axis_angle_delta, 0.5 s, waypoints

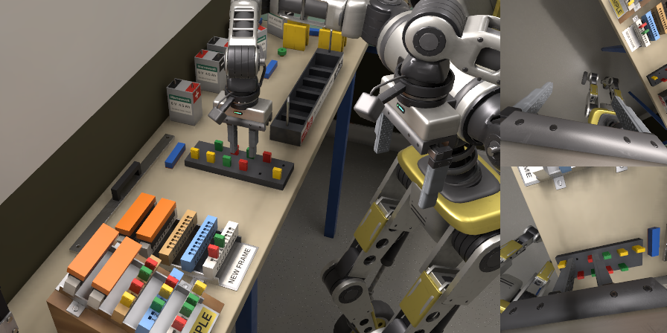R 390 -155 966, 0 0 -100, 77 -64 0, 32. L 298 272 1221, 0 0 -100, 0 -100 0, 110. Base. Camera 688 782 1735, -24 -73 -64, -95 32 0

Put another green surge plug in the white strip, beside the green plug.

right position: -4.0 -6.8 -3.7; rotation: -0.71 0.03 -0.71 0.2
left position: -0.1 0.0 0.0; rotation: 0.85 -0.52 0.12 0.1
